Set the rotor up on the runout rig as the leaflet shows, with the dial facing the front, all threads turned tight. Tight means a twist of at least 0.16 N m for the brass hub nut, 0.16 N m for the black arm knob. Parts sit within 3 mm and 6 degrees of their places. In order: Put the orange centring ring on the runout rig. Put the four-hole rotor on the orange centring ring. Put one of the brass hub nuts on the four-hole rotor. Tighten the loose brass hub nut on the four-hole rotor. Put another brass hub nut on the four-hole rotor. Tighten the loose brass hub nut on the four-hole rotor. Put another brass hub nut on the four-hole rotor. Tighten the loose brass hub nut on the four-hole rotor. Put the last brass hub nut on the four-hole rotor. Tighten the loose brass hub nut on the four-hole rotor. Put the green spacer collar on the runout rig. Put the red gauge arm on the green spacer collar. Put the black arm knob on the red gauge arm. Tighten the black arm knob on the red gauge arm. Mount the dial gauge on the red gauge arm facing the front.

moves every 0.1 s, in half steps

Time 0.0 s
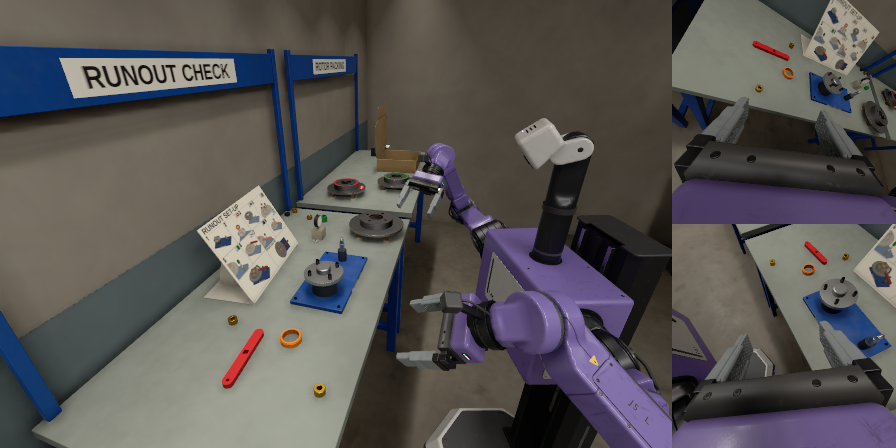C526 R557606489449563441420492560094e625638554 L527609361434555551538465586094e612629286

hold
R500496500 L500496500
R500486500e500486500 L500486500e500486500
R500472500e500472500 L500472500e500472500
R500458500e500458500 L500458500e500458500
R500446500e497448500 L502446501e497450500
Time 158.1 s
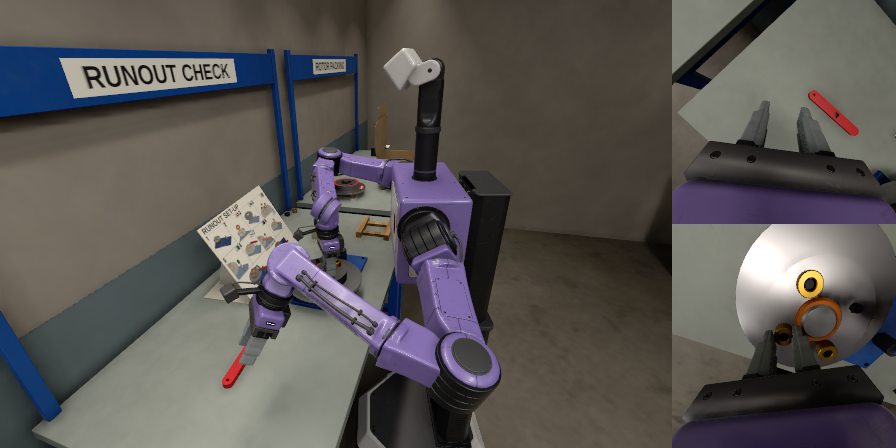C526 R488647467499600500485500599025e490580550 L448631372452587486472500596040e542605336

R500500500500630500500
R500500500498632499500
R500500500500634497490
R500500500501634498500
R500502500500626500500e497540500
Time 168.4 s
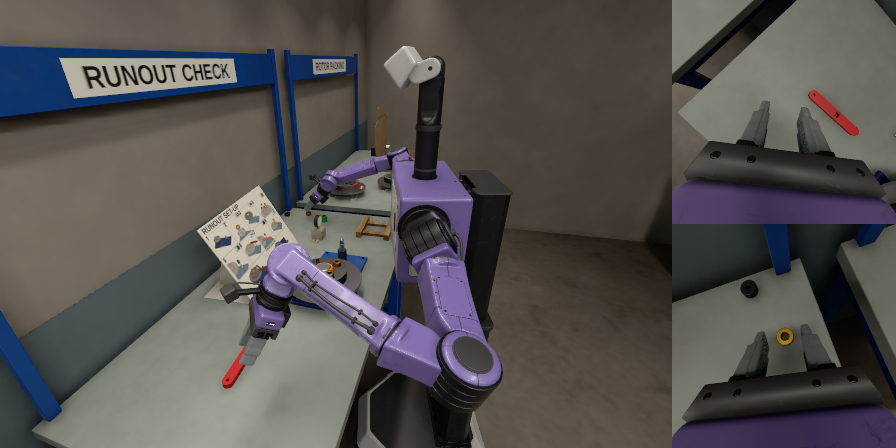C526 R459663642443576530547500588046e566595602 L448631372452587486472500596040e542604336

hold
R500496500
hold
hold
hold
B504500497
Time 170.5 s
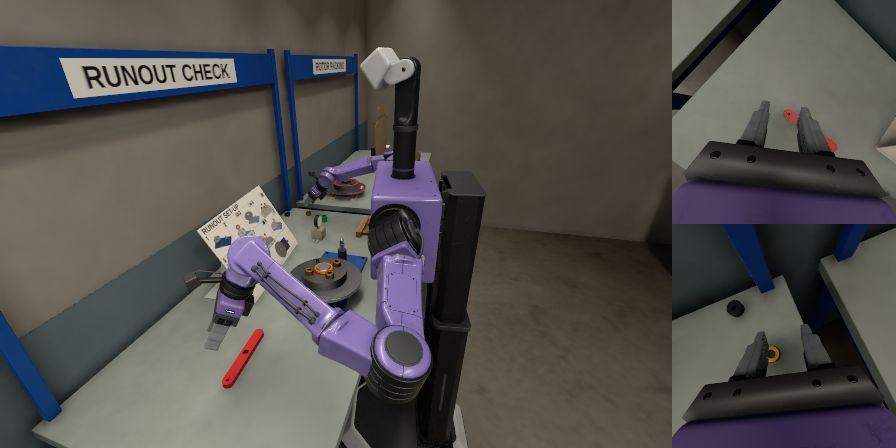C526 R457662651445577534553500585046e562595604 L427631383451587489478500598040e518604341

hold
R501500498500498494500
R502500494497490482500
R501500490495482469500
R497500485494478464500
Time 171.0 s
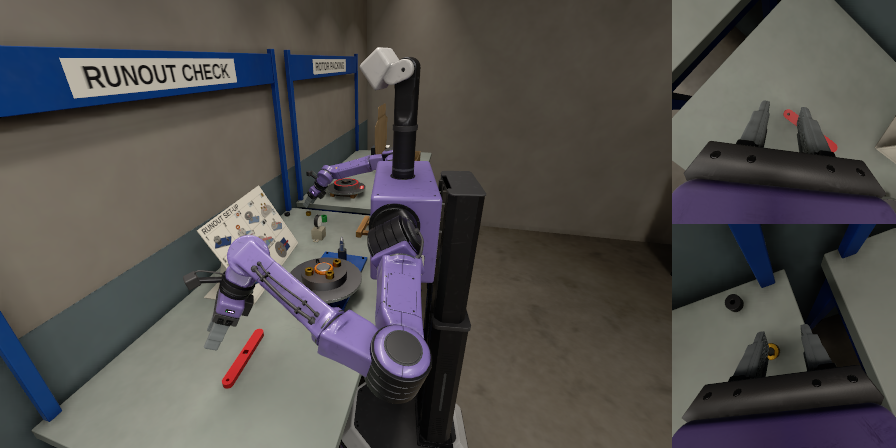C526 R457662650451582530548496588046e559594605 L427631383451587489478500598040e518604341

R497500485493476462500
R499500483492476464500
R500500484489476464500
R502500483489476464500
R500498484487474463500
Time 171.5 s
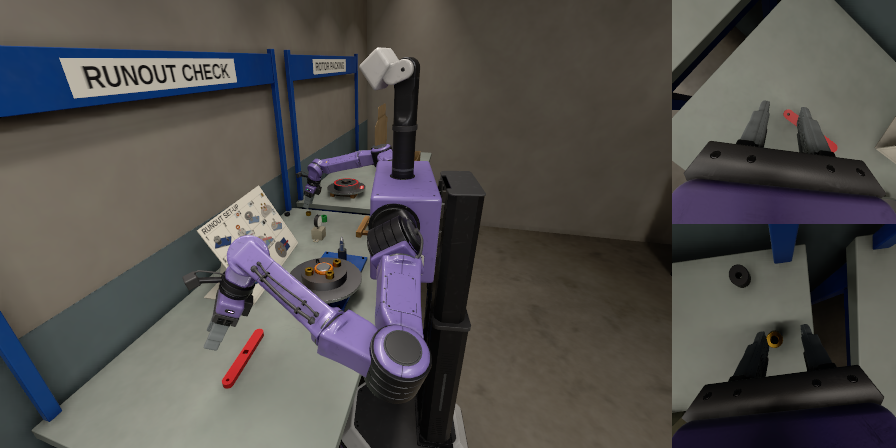C526 R457662647473595516528492596046e547591605 L427631383451587489478500598040e518604341

R500498484486474464500
R500498484485474466500
R502498486483474467500
R500498487487478473500
R499496492492486482500
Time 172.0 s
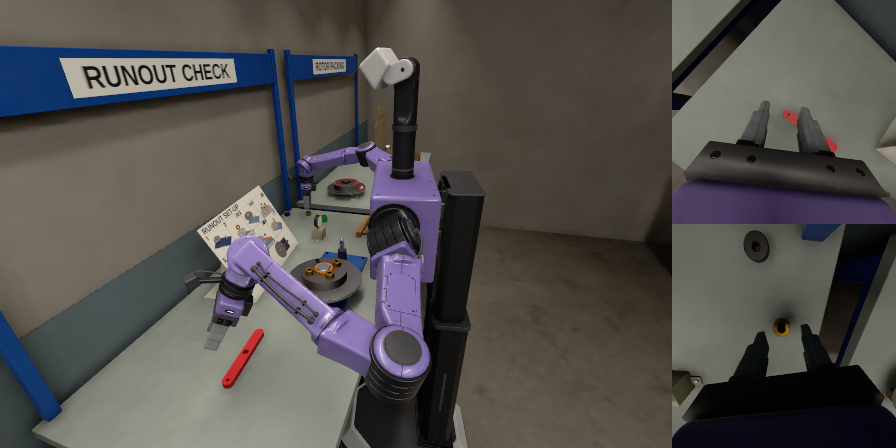C526 R457662643497600502506499600046e530588603 L426631383451587489478500598040e518604341

hold
R503500500
hold
hold
R500510500
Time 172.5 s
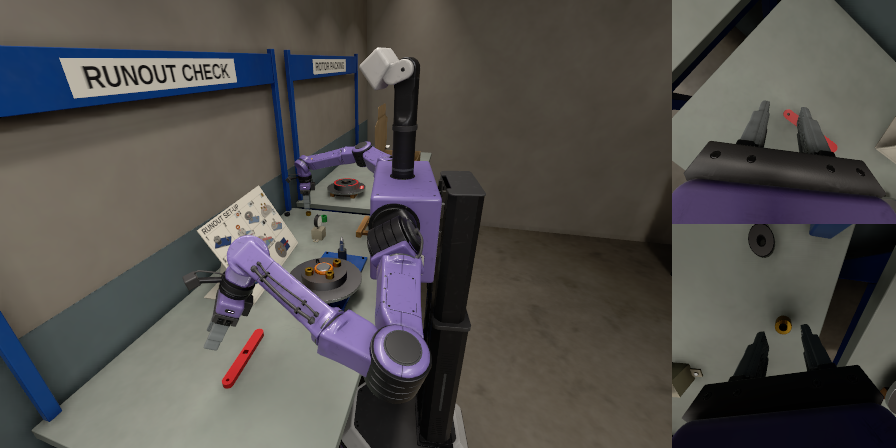C526 R457662643500600500504500600046e528588602 L427631383451587489478500598040e518604341

R500520500
R501536498
R501544498499500502500
R501544498
R500534500
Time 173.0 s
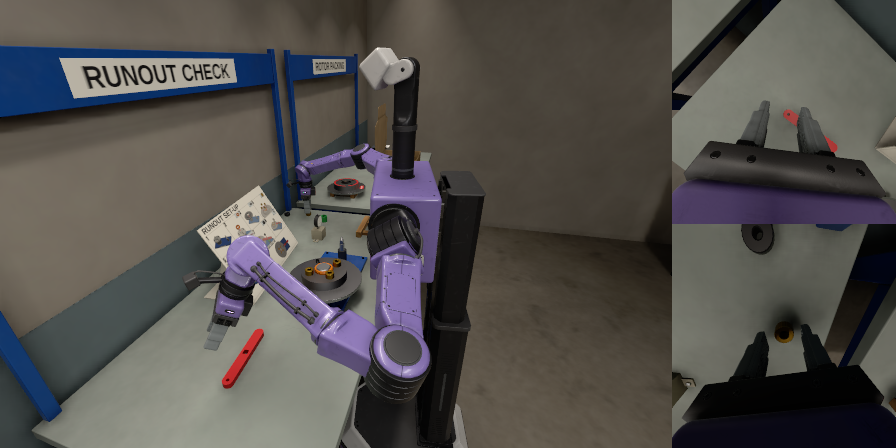C526 R457670643500600500504500600046e526590602 L426631383451587489478500598040e518604341

R500518500
hold
R500500500
hold
hold
R500500500500500500471
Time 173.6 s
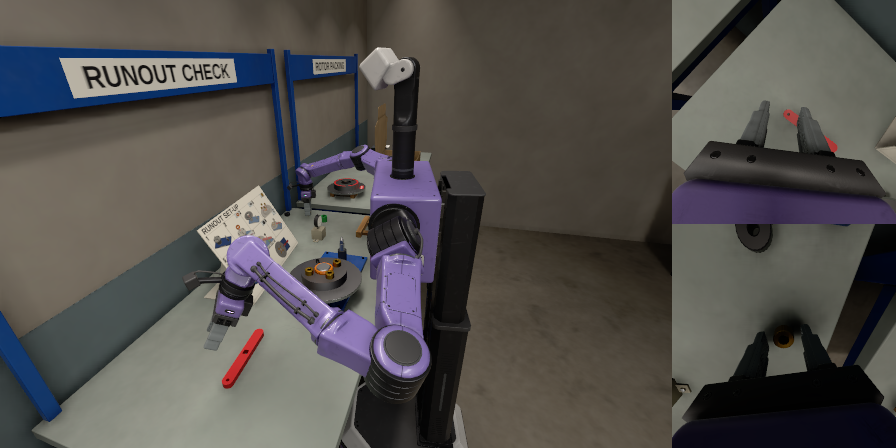C526 R457672643500600500504500600046e525591602 L426631383451587489478500598040e518604341

hold
hold
hold
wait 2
R500484497
R501468493500496500500
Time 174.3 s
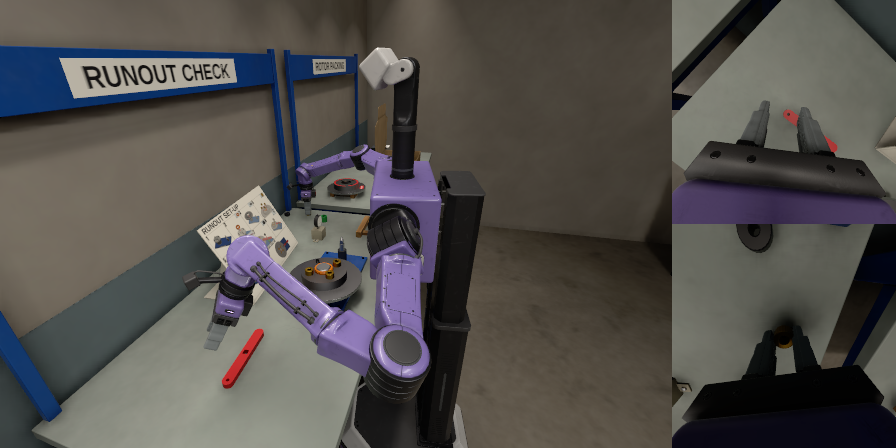C526 R457671643500600500504500600026e526591602 L426631383452587489478500598040e518604341

R502448476500484500500
R507438458500470500500
R508432441500460500500
R509432434500456500500
R509436431498456499500
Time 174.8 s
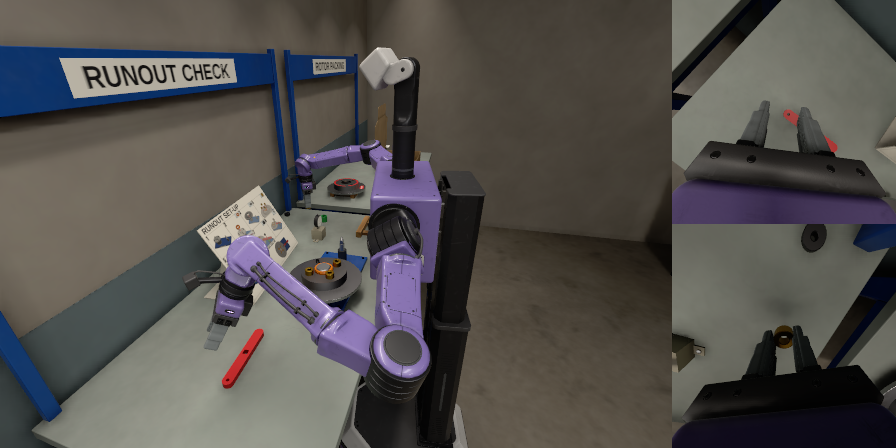C526 R459656632499600500478499597026e536586604 L426631383451587489478500598040e518604341

R509438431498456499500
R509438428498456499500
R510440427498456499500
R511444425500456497500
R511448423500456497500
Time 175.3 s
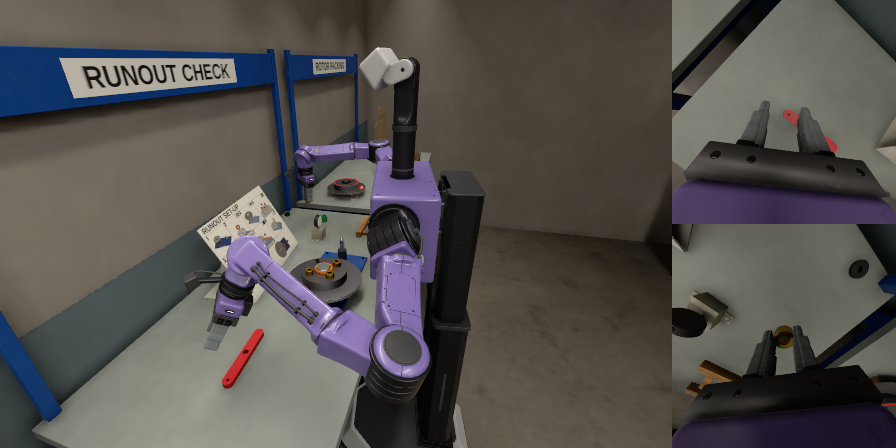C526 R461643615499600500446499584026e544585605 L426631383451587489478500598040e518604341

R510454418498456499500
R509458416498456499500
R512466413498456499500
R513470411498456499500
R512476410498456499500
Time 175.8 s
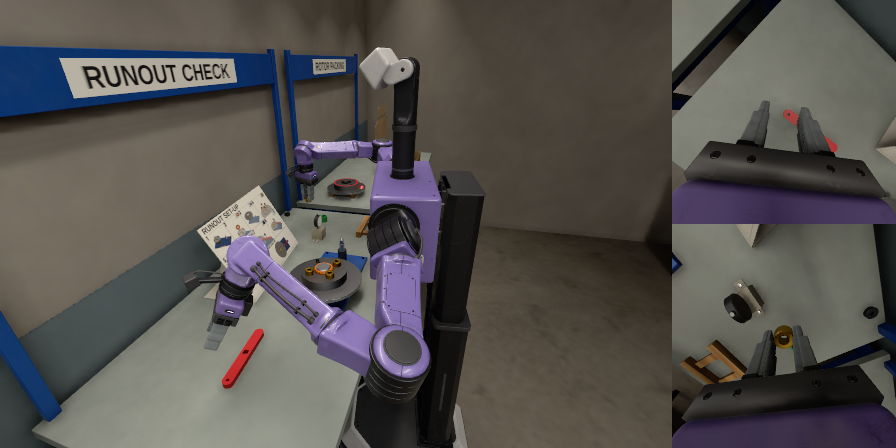C526 R464635596500600500420500560026e547585605 L426631383452587489478500598040e518604341

R513480408498456499500
R511486407498456499500
R511490407498456499500
R511494407500456500500
R513496405499458502500
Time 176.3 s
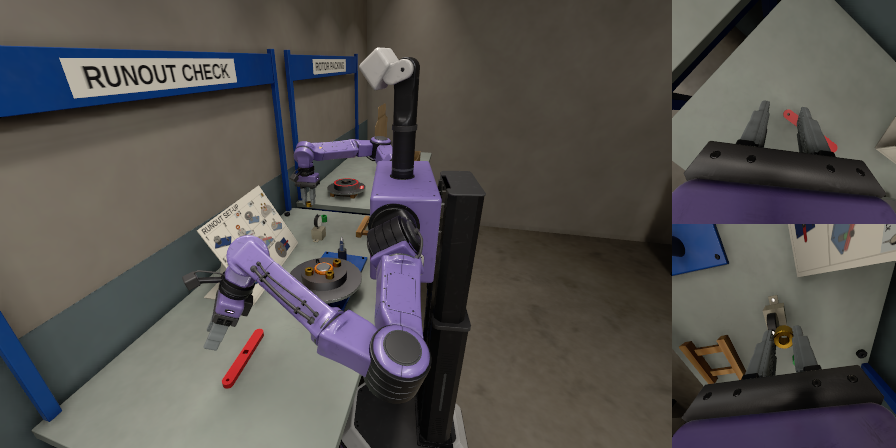C526 R466632574500600501404500529026e544582605 L426631383452587489478500598040e518604341

R511498407497456500500e476492498
R514500407498456499500e471488496
R513502408498456499500
R511502407498456499500
R511502407497456500500
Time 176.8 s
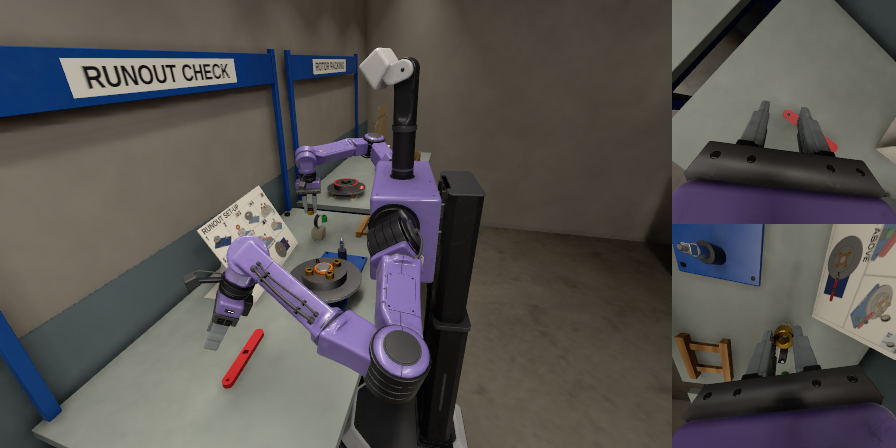C526 R469632553500600500400500494026e537578603 L426631383451587489478500598040e518604341

R513502405497456500500
R513504405499458502500
R511506407500458500500
R511510407498456499500
R511512407498456499500
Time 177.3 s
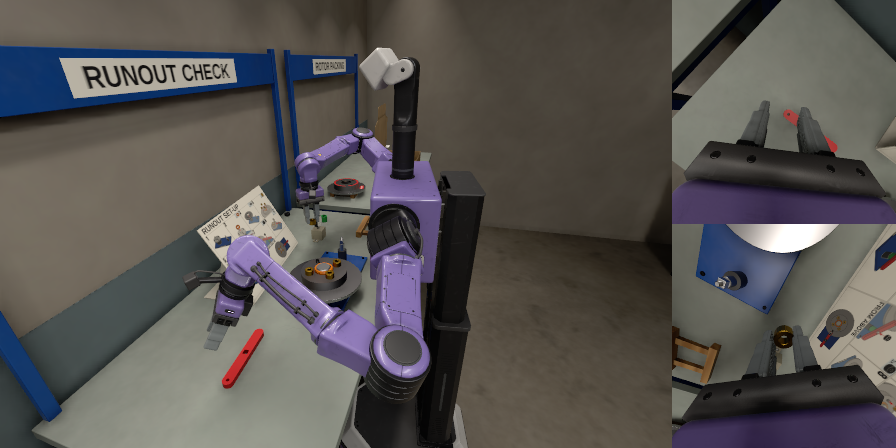C526 R472633532500600501408501461026e524572598 L426631383451587489478500598040e518604341

R513512405497456500500
R511514407497456500500
R511516407497456500500e427492453
R511518407497456500500e425496446
R511520407497456500500e428498443
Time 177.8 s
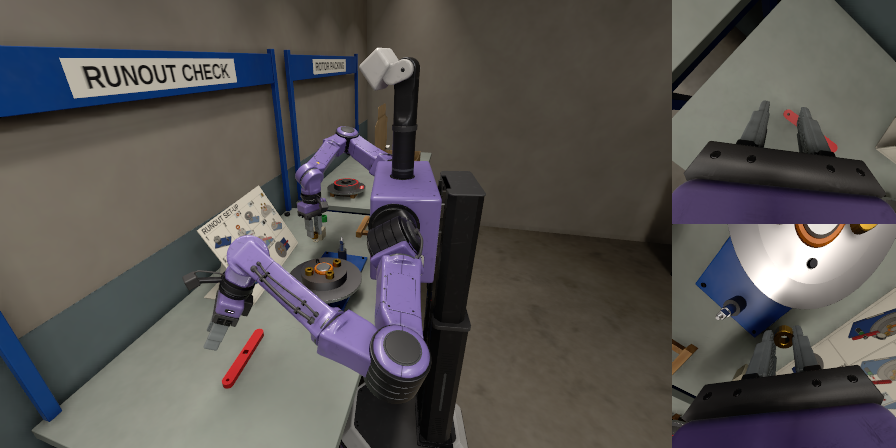C526 R475637511500600501427501431026e508568588 L426631383451587489478500598040e518604341

R510520408497456500500e430498437
R512522410497456500500e432502431
R512522413497458500500
R510520427497456500500
R506514447499460502500
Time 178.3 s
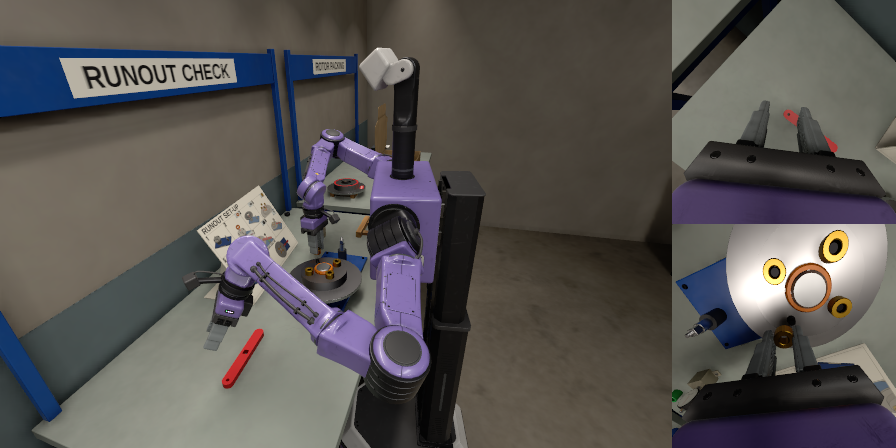C526 R478642492500600500455500410026e493568573 L426631383452587489478500598040e518604341

R502506470500472500500
hold
R500500497
hold
hold
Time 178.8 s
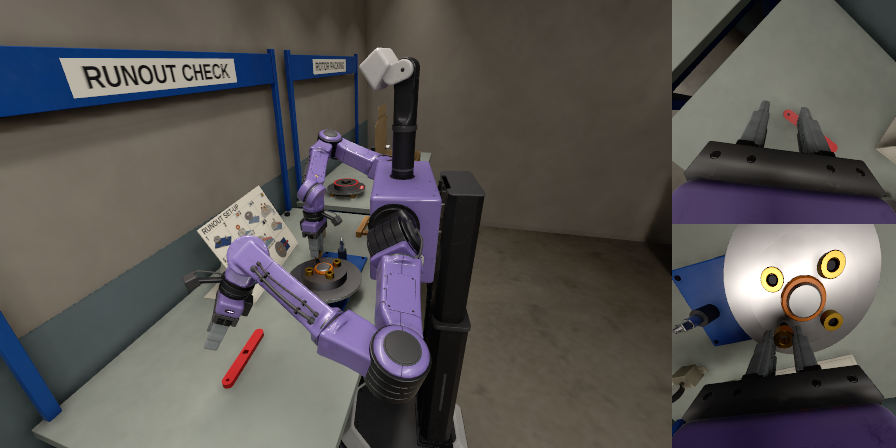C526 R478643489500600500463501407026e490568569 L426631383451587489478500598040e518604341

R500510500497500500500
R500520500
R500526500
R499522502
R500514500500506500500
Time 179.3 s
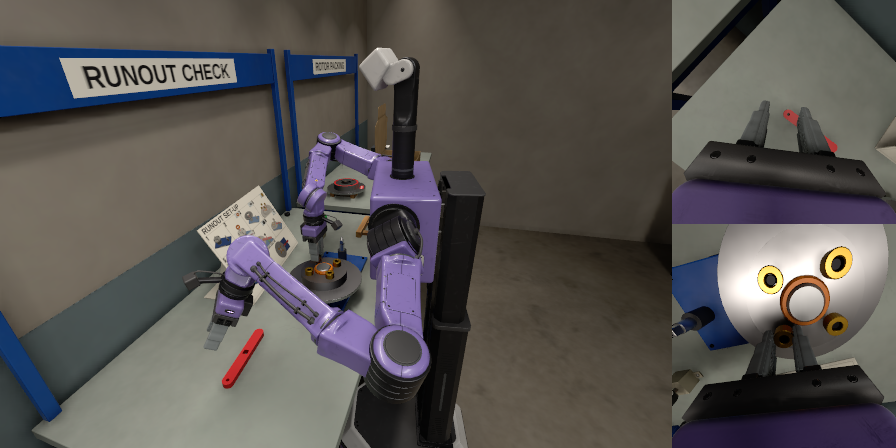C526 R478647489500600499463499407026e490570570 L426631383451587489478500598040e518604341

R500506500500520500500
R500502500500558500500
R500502500500596500490
R500502500500620500500
R500502500500628500500
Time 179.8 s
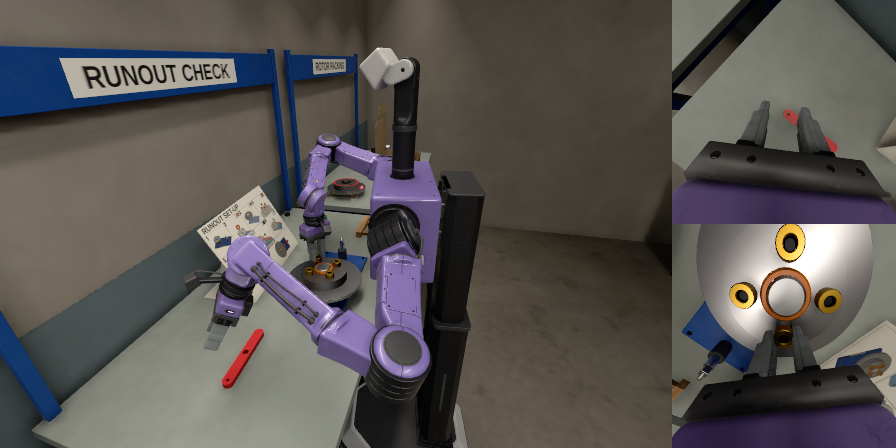C526 R478647489500600499417499445025e489572570 L426631383451587489478500598040e518604341

R500502500501630498500e495528503
R500502500501630498500
R500502500501630498500
R500502500501630498500
R500502500501630498500
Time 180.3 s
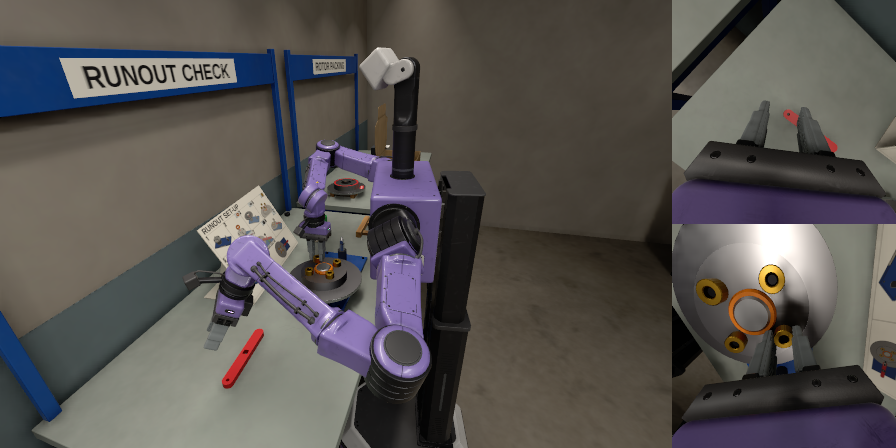C526 R478647489499600500410499543025e489577571 L426631383451587489478500598040e518604341

R500502500501630498500
R500502500500632500500
R500502500500630500500e498534506
R500502500500630500500
R500502500500630500500
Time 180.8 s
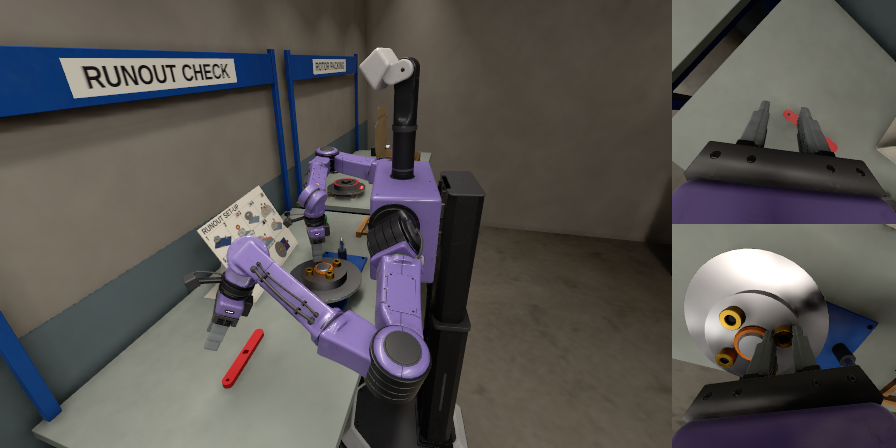C526 R478647489499600501490499600025e488584572 L426631383451587489478500598040e518604341

R500502500500630500500
R500500500500630500500
R500500500500630497500
R500500500500630497500
R500500500500630500500
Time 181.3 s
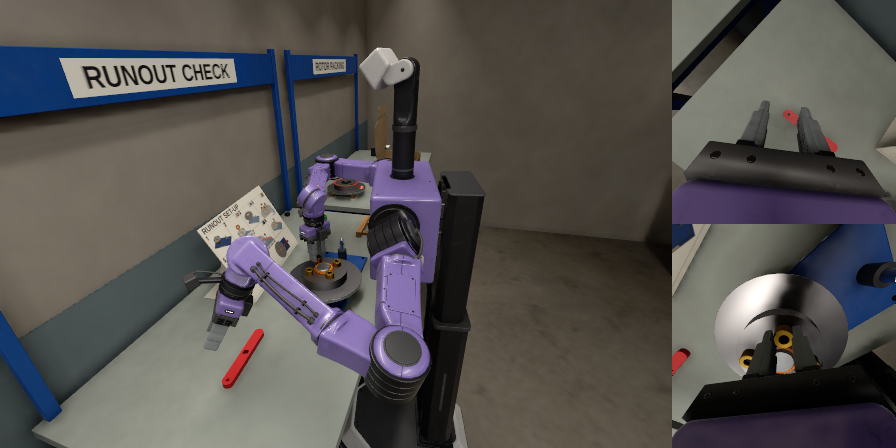C526 R478647489500600501581500559025e488591572 L426631383451587489478500598040e518604341

R500500500500630500500e501542498
R500500500501630498500
R500500500501622498500
R500500500500582500500
R500500500498540499500
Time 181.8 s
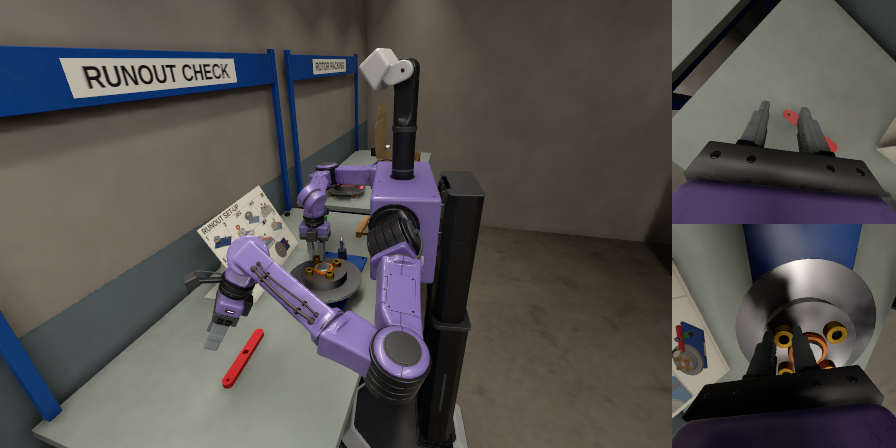C526 R478647489500600500597500477025e488599572 L426631383451587489479500598040e518605341

hold
hold
hold
R500500500500490500510
R500500500500476500508
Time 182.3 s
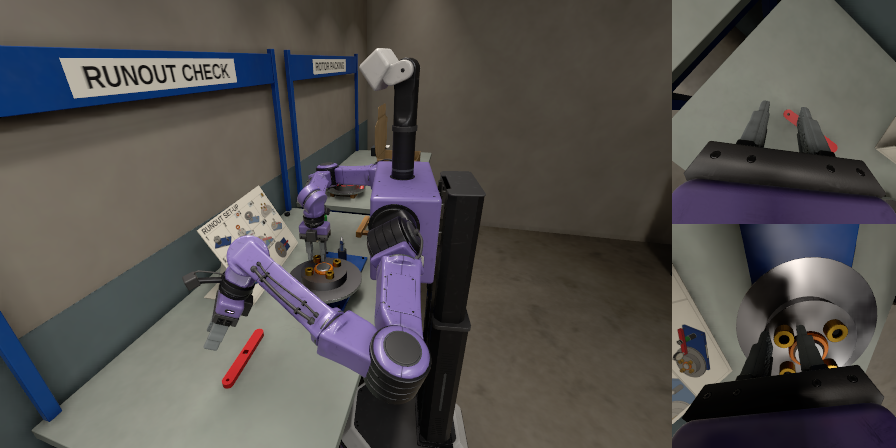C526 R477647489500600500597500478035e488599572 L426631383451587489478500598040e518605341

R502500501500440500500
R502500501500402500500
R500500500500378500500
R500500500500372500500
R500500500498370499500
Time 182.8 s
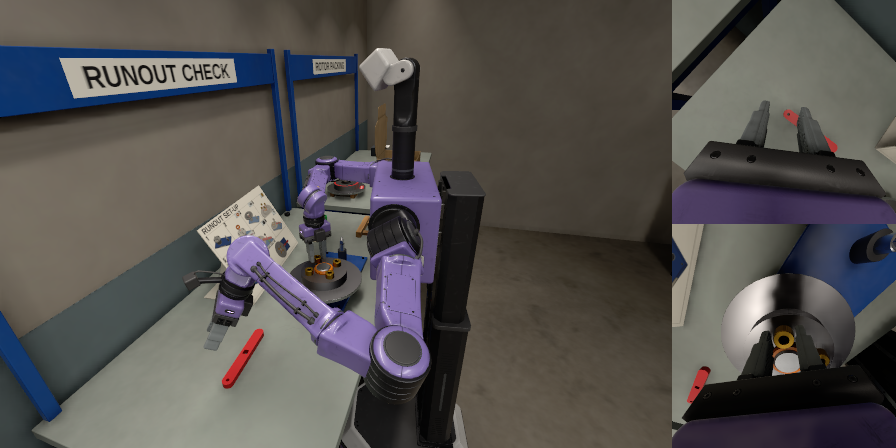C526 R478647489500600501583500556033e488593572 L426631383451587489478500598040e518605341

R500498500498370499500
R499498502500370500500
R500498500499370502500
R500500500499368502500
R500500500499368502500
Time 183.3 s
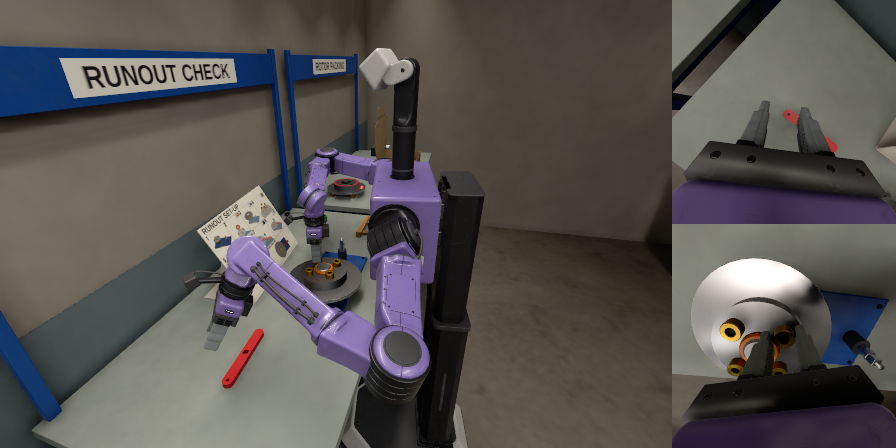C526 R478647489499600501493499600033e488584572 L426631383451587489478500598040e518605341

R500500500500370500500e501476498
R500498500500370500500
R500498500500370500500
R500500500500370500500
R502500501498370499500
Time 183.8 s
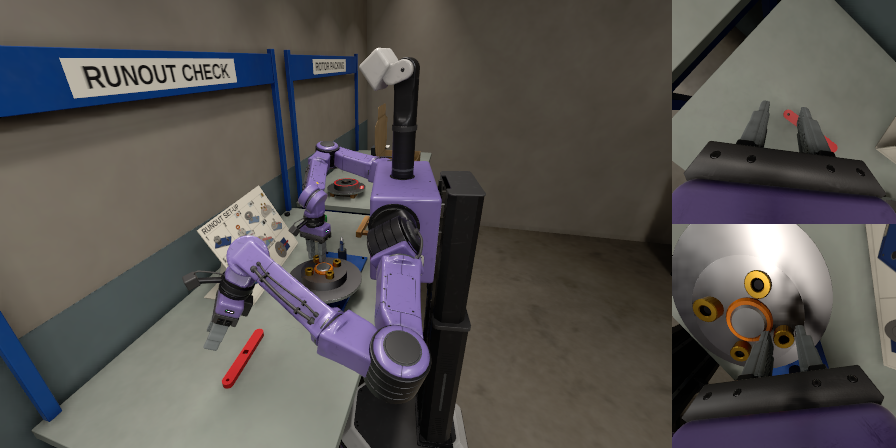C526 R478647489499600500410499544033e488578571 L426631383451587489478500598040e518604341

R500498500498370499500
R500498500497370500500
R500498500499370502500
R502500501500370500500
R500500500500370500500e501484496
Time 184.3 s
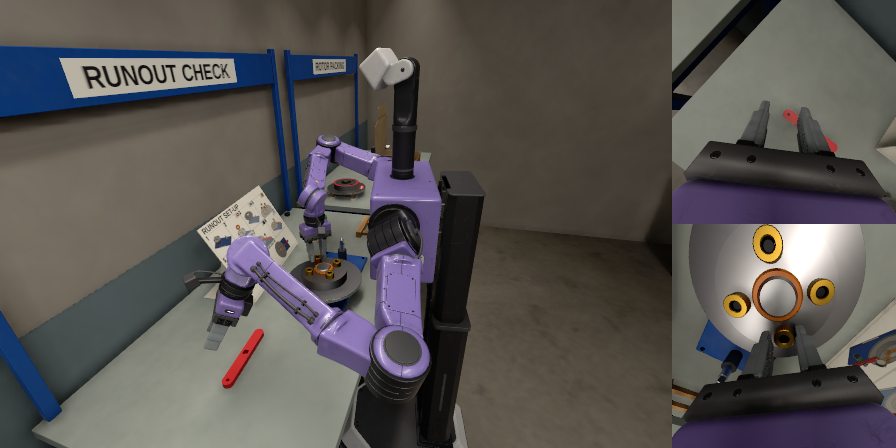C526 R478647489500600500416500445033e489572570 L426631383451587489478500598040e518604341

R500500500500370500500
R500500500500370500500
R500500500500370500500
R500500500500368500500
R500500500500368500500
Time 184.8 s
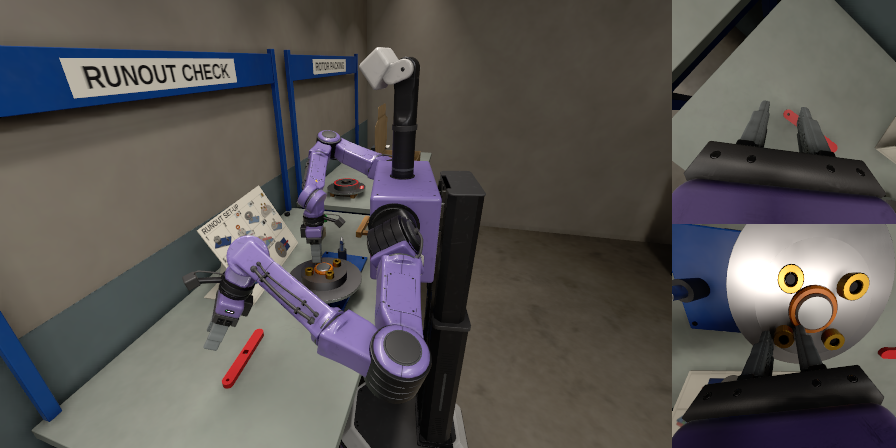C526 R478647489500600500505500400033e490568569 L426631383451587489478500598040e518604341

R500500500500376500500
R502500501500416500500
hold
hold
hold
hold
